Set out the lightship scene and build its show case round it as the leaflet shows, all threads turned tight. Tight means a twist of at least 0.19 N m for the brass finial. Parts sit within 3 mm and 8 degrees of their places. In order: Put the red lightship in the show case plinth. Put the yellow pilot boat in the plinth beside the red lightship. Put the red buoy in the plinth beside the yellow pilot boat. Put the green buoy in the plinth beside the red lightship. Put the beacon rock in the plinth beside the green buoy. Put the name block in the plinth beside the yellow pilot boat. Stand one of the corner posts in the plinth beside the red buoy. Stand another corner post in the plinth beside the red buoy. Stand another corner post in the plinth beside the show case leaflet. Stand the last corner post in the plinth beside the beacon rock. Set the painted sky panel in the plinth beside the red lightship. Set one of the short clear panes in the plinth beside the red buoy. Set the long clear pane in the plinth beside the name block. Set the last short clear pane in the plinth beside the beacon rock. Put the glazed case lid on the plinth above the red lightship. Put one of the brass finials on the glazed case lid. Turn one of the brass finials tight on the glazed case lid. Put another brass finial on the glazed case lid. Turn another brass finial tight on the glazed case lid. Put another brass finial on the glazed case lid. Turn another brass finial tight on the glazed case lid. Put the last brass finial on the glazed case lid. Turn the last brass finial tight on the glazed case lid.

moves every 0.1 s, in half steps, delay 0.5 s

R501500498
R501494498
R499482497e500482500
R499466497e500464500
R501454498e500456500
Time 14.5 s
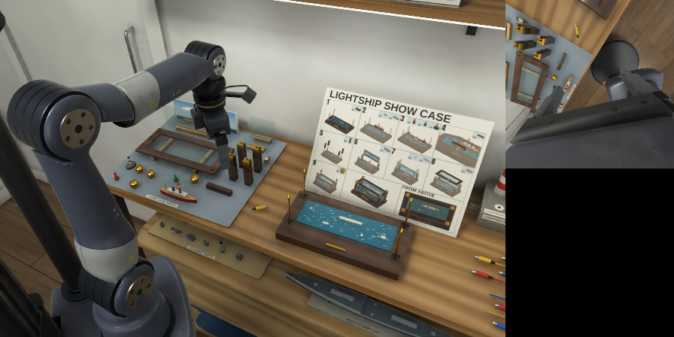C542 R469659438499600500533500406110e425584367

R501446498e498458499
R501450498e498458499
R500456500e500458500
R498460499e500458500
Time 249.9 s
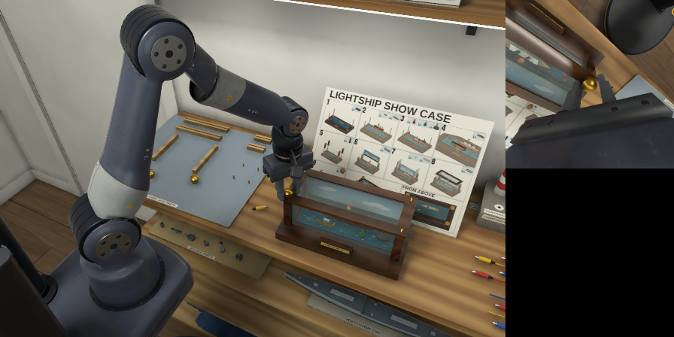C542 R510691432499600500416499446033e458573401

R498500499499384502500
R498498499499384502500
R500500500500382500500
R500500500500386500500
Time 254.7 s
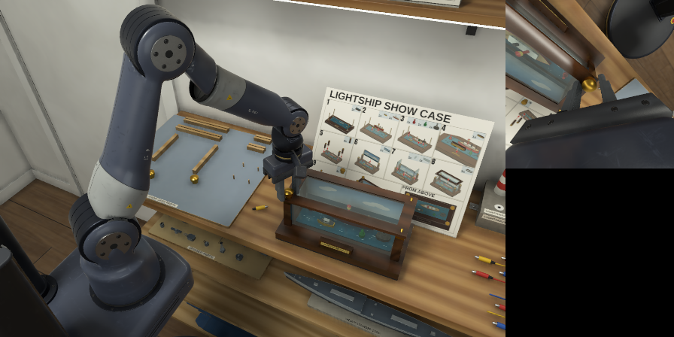C542 R509691432499600500415500448034e458573401

R428502542500476500500
R409520552500468500500
R398526559500464500503
R394526562500464500500
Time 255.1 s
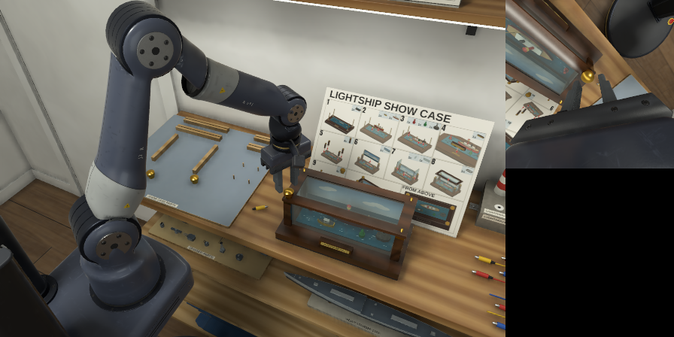C542 R508682433499600501416500446034e454571399

R391528562500464500500
R392528561501464503500
R392528561501462503500
R392526561502462501500
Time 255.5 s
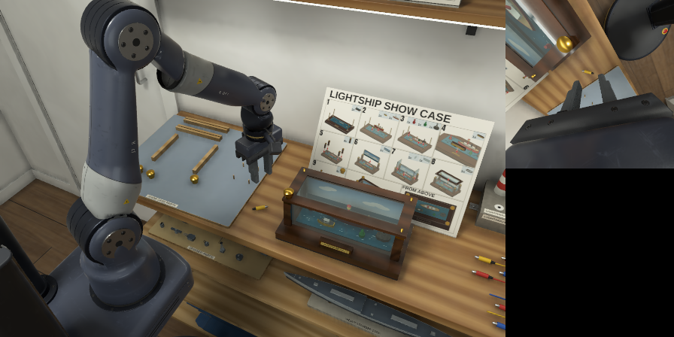C542 R491683442500600500428500430034e445568400

R391526562502464501500
R391528562501464503500
R394528562501464503500
R394528562502464501500
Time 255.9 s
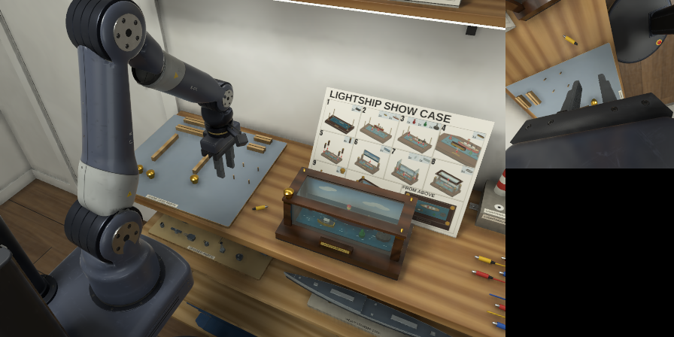C542 R467689456500600499450499413037e438568406

R393528563502462501503
R393528563499462502500
R394526562499464502500
R395526560502464501500
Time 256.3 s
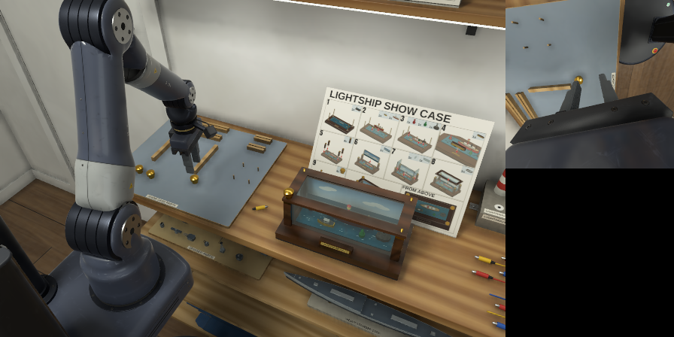C542 R443695469500600499476499403037e431570416

R401524557502466501500
R422522545501474503500
R444520535501480503500
R469522519502488501500
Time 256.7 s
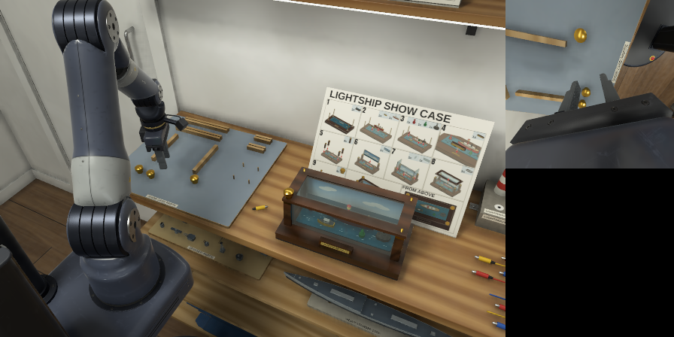C542 R419701482500600499504499400040e421576428

R486526508
R496518502
hold
hold
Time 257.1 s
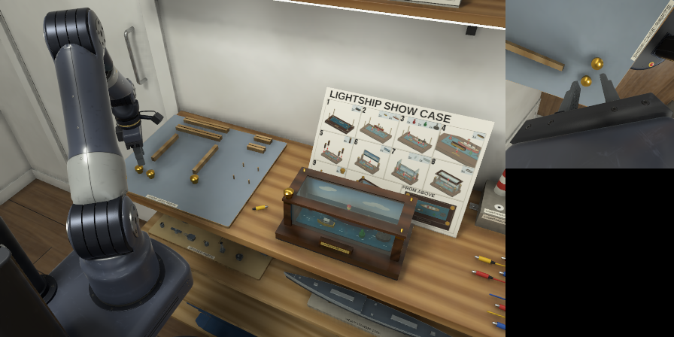C542 R400707493500600499526499404040e410584438

R502498497500498500500
hold
hold
hold
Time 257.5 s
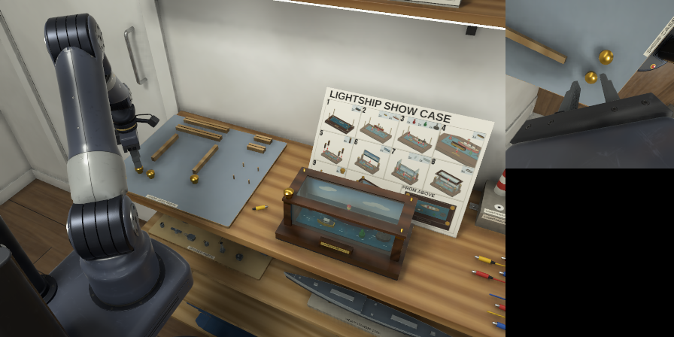C542 R396711495500600499530499405040e407588442

hold
hold
hold
R502498497
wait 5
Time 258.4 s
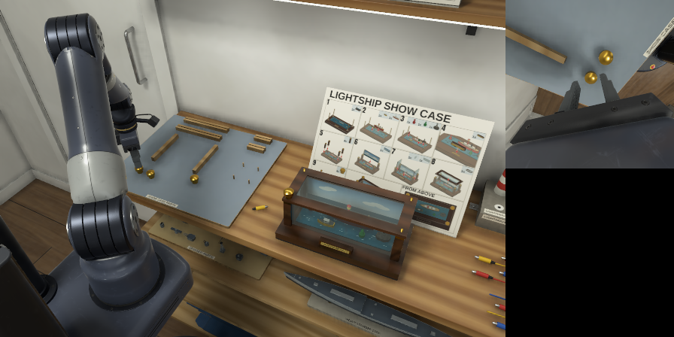C542 R397711495500600499531499405040e407588442

hold
R499508497501500503500
R499520497
R499526497
R499524497
R499524497
R499520497
R501510498
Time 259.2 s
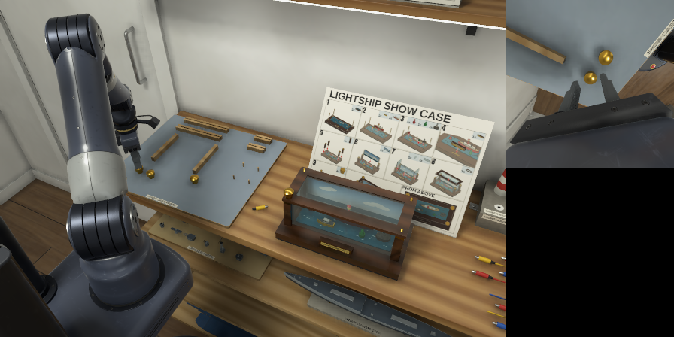C542 R396713495499600499531500405040e407588442

hold
hold
R501498498499500502460
hold
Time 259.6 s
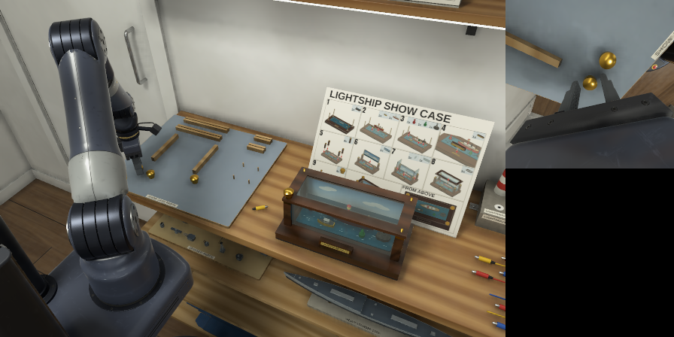C542 R396718494499600499530500405040e407591445

hold
hold
hold
hold
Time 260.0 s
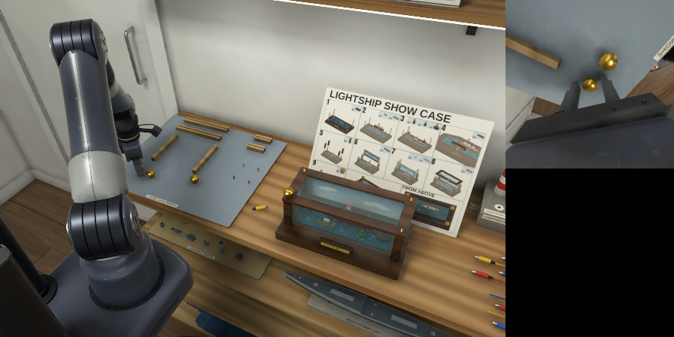C542 R396719494499600499530500405040e407592446

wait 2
R501486498
R501472498
R501456498
R501446498
R501454498
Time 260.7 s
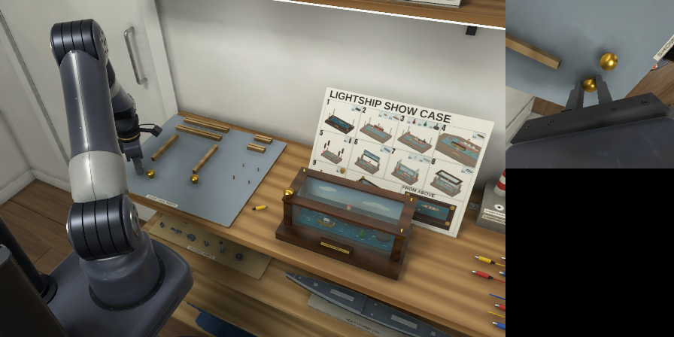C542 R396719495498600499530499405025e407592446

R501468498
R501482498
hold
hold
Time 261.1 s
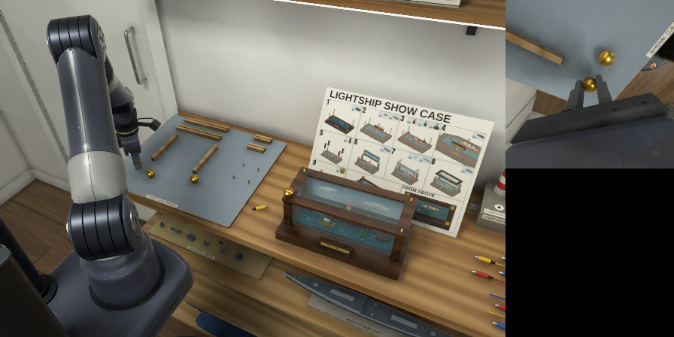C542 R396714495498600499531500405025e407589443

B500499500
B500490500
B500477500
R506496494502500501500 B500468500
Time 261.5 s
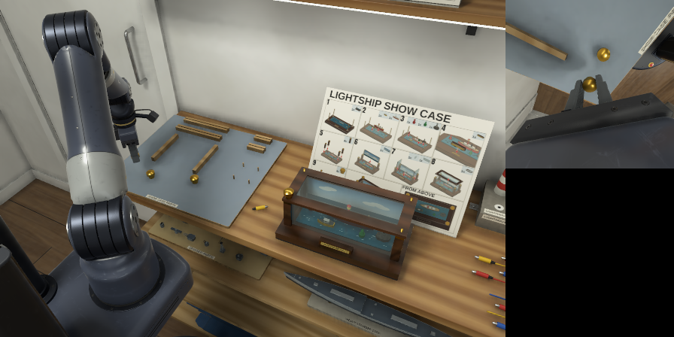C542 R396707495498600499531499405025e408585439

B501469500
B501480500
hold
hold
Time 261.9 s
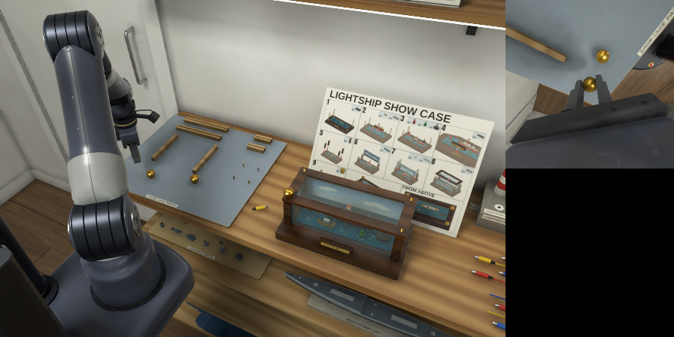C542 R397707494499600499531499405025e409585438

R497500501
hold
hold
hold
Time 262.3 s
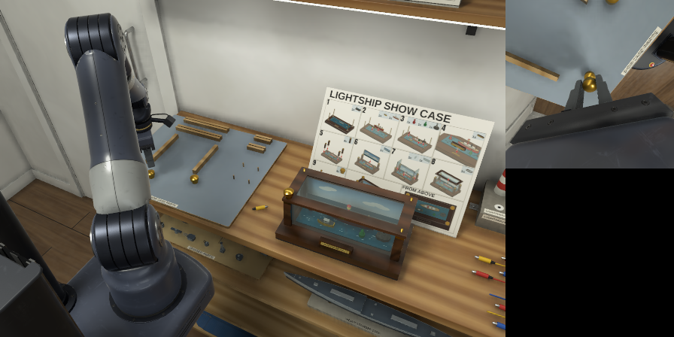C542 R409706488498600500530500405025e420585432

hold
R501480498
R504462498
R518452492500492500500
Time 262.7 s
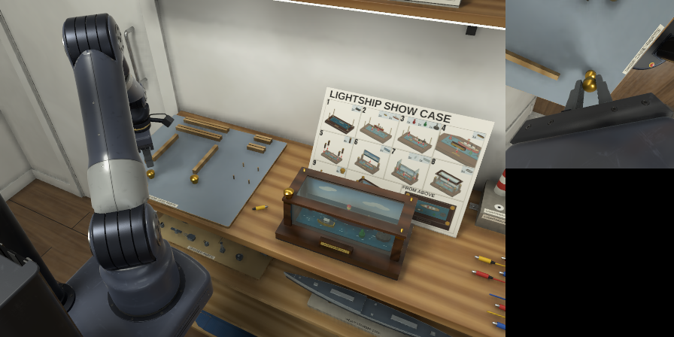C542 R408707488498600499531500405025e420585433

R537452484500484500500
R560464474500476500500
R583480467500466500500
R602488459500456500500
R613486454501450498500
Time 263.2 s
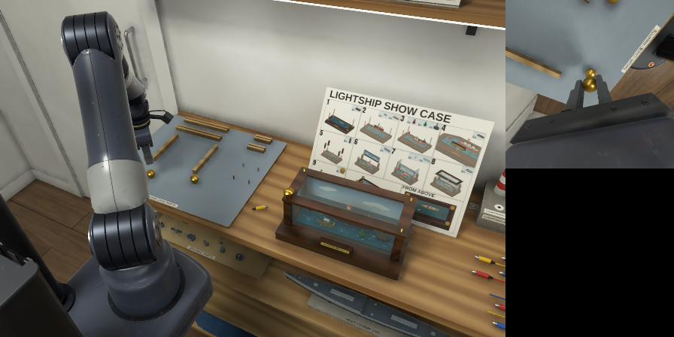C542 R408703488498600500531500405025e421583430

R619486452501450498500
R619488452501450498500
R619488452499448497500
R619486452498448499500
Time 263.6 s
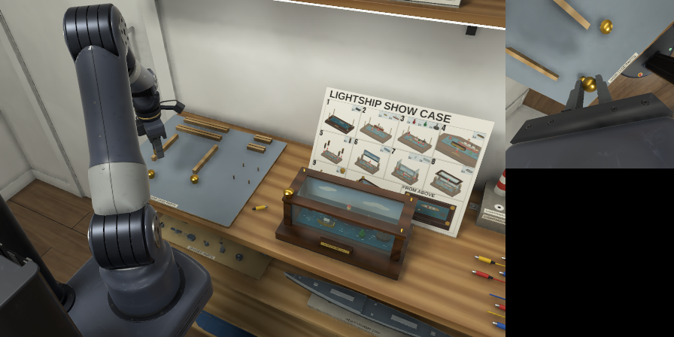C542 R421695484498600499548501412025e427578424

R619486452498448499500
R622486452501448498500
R621486453501448498500
R619486452499450497500
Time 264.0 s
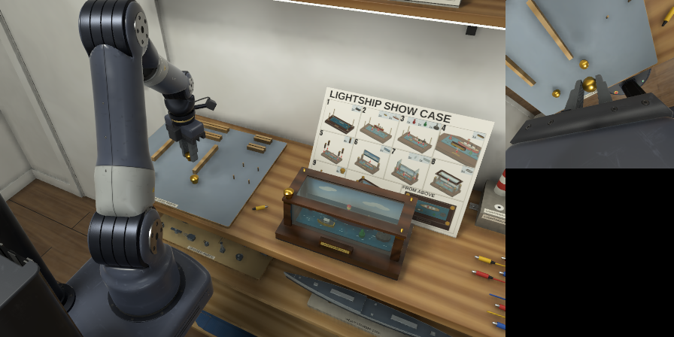C542 R443693476498600500574502432025e438573416

R619488452499450497500
R619488452498448499500
R621488453500448500500
R621488453501450498500
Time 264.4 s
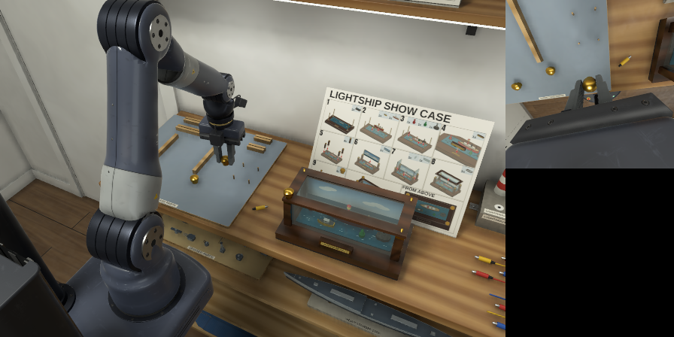C542 R469690466498600500594502466025e449572410

R618486454499450497500
R618486454498448499500
R621488453500448500500
R618488454501450498500
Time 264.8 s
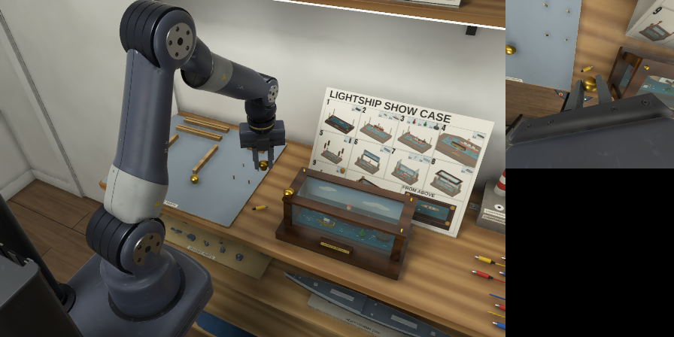C542 R498687455498600500600502509025e459573406

R615488455499450497500
R615488455499448497500
R618488454500448500500
R615486455500450500500
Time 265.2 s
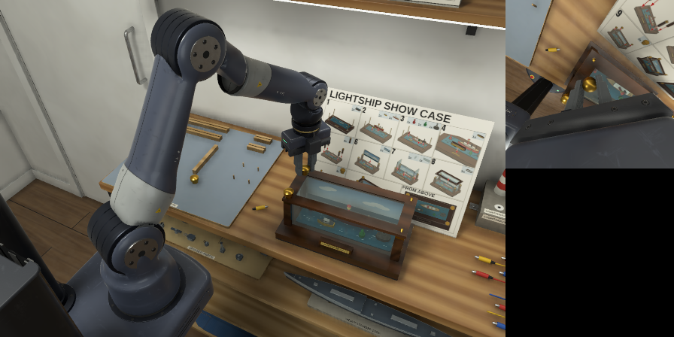C542 R524685445498600499589502546025e471577403

R607488457501454498500
R596490460501456498500
R579504466501464498500
R558518475500474500500
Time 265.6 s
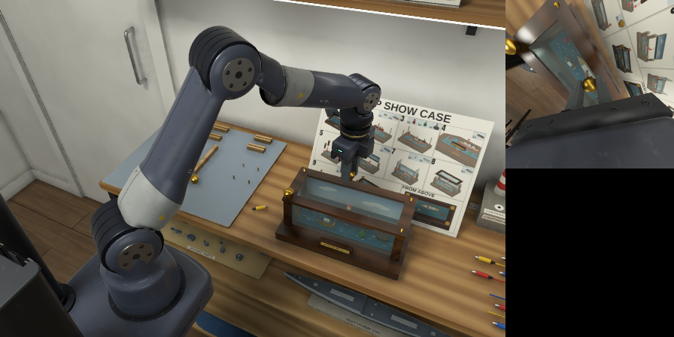C542 R550682436499600500564501577025e485585400

R530528487498486499500
R509530496
R498518499501500498500
R498506499
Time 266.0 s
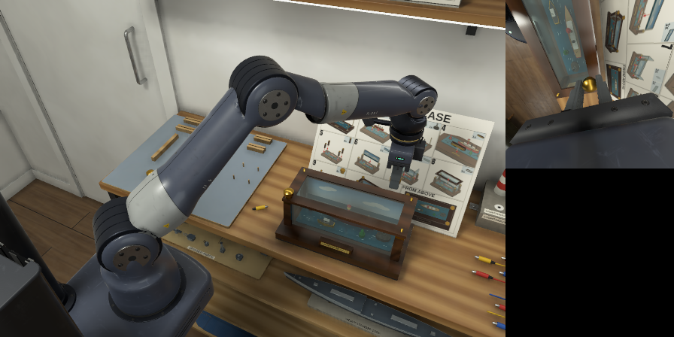C542 R575680427499600500533501595025e499598398

R498498499
hold
hold
hold
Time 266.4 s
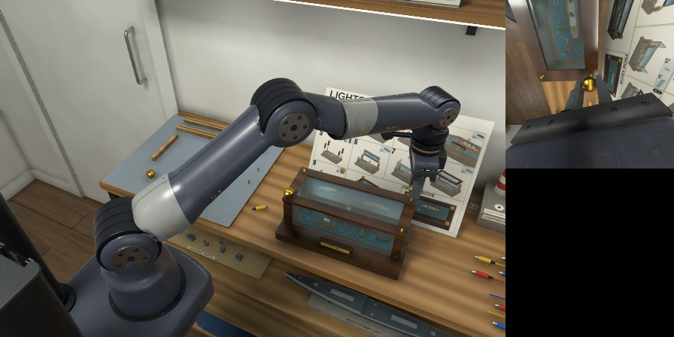C542 R583686424499600499521501598025e506607397

R496496500
R493496501
hold
hold
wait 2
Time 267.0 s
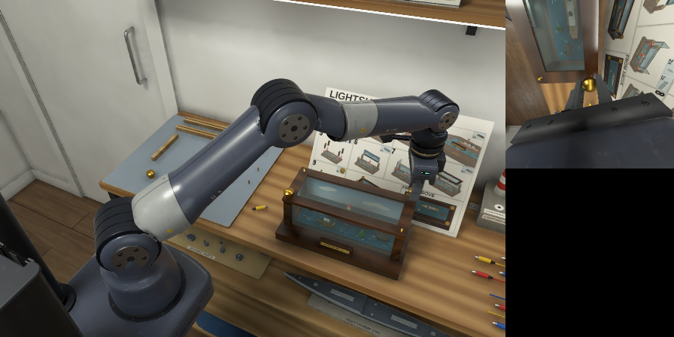C542 R583687424499600500521500598025e506607397

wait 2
R502506501501500498500
R502512504
R501516503501500498500
R500512500
R497506498
hold
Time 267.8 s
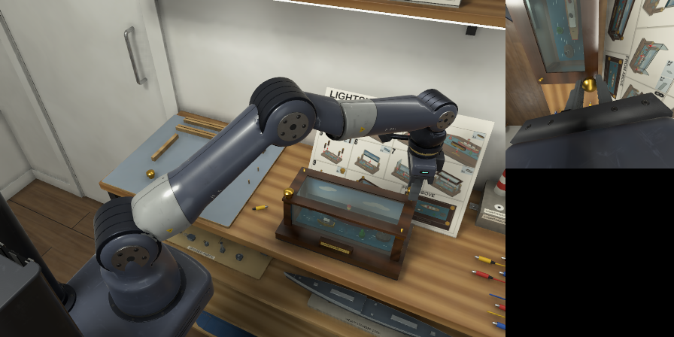C542 R582686424499600500521500598025e505606397

hold
R498500499500524500500
R498500499500550500500
R498500499500578500500
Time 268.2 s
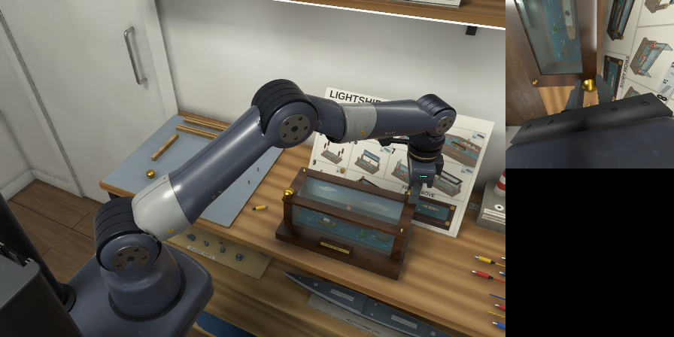C542 R583690424500600500521500598025e506607398

R498500499500600500500
R498500499500610500500
R498500499498612499500
R498500499498612499500
